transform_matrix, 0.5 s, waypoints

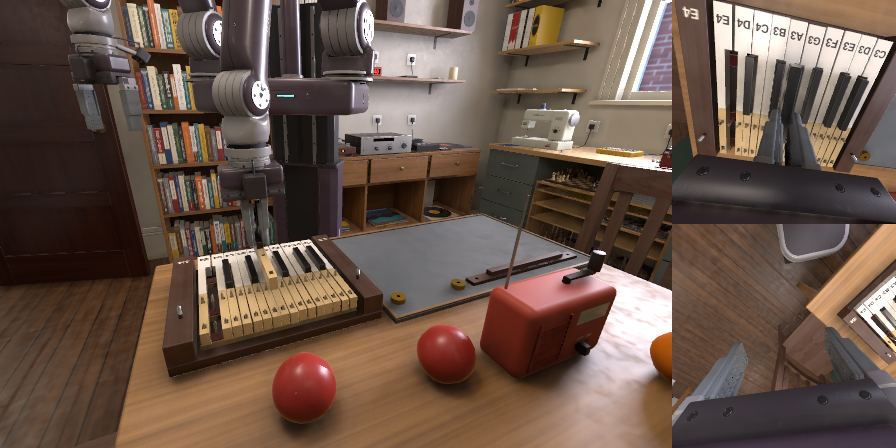R 347 -221 296, 0 0 -100, 0 100 0, 94. L 425 129 126, -1 1 -100, -62 78 1, 10. Base. Camera 861 391 341, -90 -25 -36, -27 96 1
right matrix: -1.000 0.000 -0.001 0.347 0.000 1.000 -0.002 -0.221 0.001 -0.002 -1.000 0.296; gripper: 0.094
left matrix: -0.781 -0.624 -0.007 0.425 -0.624 0.781 0.011 0.129 -0.001 0.013 -1.000 0.126; gripper: 0.010
base: 0.000 0.000 0.000

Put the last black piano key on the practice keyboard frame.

right matrix: -1.000 0.000 -0.001 0.347 0.000 1.000 -0.001 -0.221 0.001 -0.001 -1.000 0.296
left matrix: -0.781 -0.624 -0.003 0.483 -0.624 0.781 0.002 0.066 0.001 0.003 -1.000 0.109; gripper: 0.000
